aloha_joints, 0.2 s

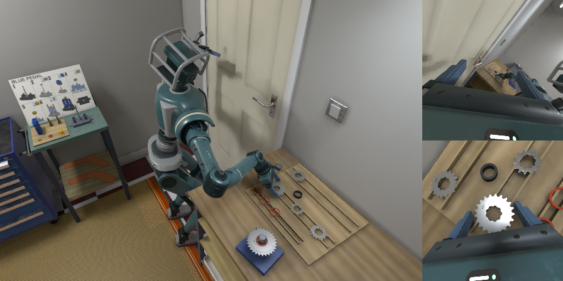R joints 74 93 -96 131 -143 65 85, 392 -433 34, 52 -30 -80, -51 -86 0, 91. L joints 21 49 56 129 -59 89 23, 286 310 409, 60 -80 -7, -71 -57 42, 110. Torso joints 322. Base. Camera -132 -1156 1063, 20 73 -66, 96 -27 -1
[0.374, 0.861, 0.971, 2.250, -1.022, 1.546, 0.405, 1.00, 1.295, 1.618, -1.682, 2.282, -2.493, 1.131, 1.483, 0.82, 0.322, 0.000, 0.000, 0.000]

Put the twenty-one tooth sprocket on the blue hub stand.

[0.374, 0.861, 0.971, 2.250, -1.022, 1.546, 0.405, 1.00, 1.295, 1.619, -1.681, 2.282, -2.493, 1.131, 1.483, 0.71, 0.322, 0.000, 0.000, 0.000]
